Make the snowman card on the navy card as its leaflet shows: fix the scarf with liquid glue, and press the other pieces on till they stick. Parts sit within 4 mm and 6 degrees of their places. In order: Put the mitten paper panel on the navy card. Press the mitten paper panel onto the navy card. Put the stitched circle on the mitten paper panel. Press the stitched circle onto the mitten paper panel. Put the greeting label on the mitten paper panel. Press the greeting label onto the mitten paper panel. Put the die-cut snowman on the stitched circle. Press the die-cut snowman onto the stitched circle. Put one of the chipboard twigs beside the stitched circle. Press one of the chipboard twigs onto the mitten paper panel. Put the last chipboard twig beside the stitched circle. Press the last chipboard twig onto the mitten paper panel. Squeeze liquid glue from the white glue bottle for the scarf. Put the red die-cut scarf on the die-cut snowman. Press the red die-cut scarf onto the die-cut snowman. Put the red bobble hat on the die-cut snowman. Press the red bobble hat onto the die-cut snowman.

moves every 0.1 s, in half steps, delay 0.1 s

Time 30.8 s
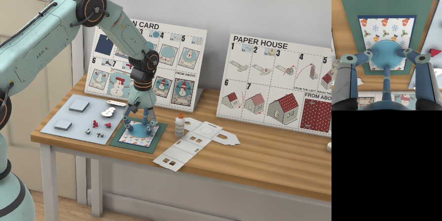C530 R496743646500600500429500571052t500466647i530517646m470517647e455620598

R500508500
R499508498
R499510498500500500500
Rt500501500
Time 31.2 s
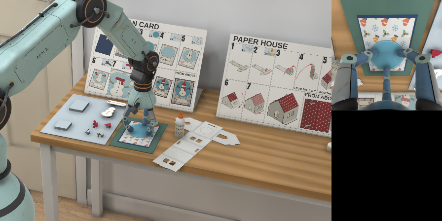C530 R496744646500600500429500571052t500466647i530517646m471517646e455621598

hold
hold
Ri500500501
hold
Rm500499500
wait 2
R499498498t500499500i501501501m498500500
R496484502t500501500i500500501m500499500
R492468516t500502500i498499500m502499500
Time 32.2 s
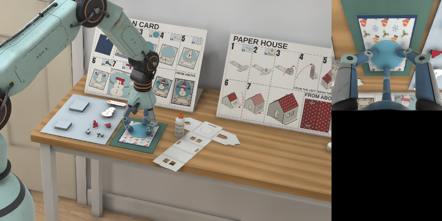C530 R496743645500600500429500571052t500466647i529517647m470517646e455620597

R483458531i498498499
R469472550500502500500t500502500i497498499m503499500
R460488566i497498499
R459498573i499500500m500501500
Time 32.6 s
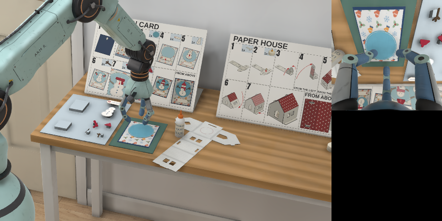C530 R492736652500600500430500571048t500468647i528516646m472516646e451618599

R457500574500502500500m501500500
R456500572
R458500571
R458502571500502500500
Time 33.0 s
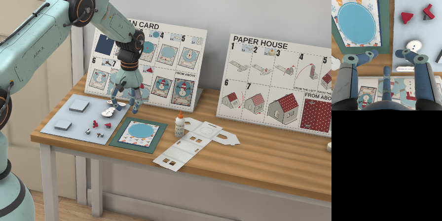C530 R483736669500600499431501572046t500468647i527516646m473516646e446625606

R460502571
R467504557503502501500
R476506540
R486508523
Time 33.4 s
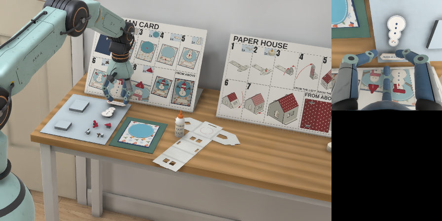C530 R474736683500600499432500573046t500469647i527516646m474516646e441635613

R493508509
R499506503
hold
hold
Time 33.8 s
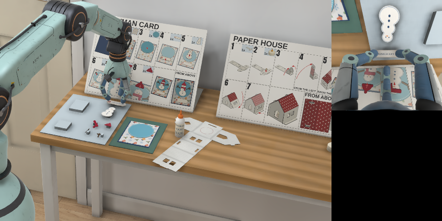C530 R472738687500600500432500573046t500469647i527516646m474516646e440639614

hold
hold
R497508493
R497518486
R498524490
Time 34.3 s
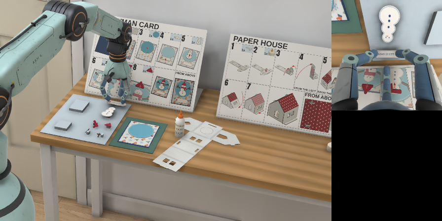C530 R472739686500600500432500573046t500469647i527516646m474516646e440638614

R498524496
R500518500
R500512500
hold
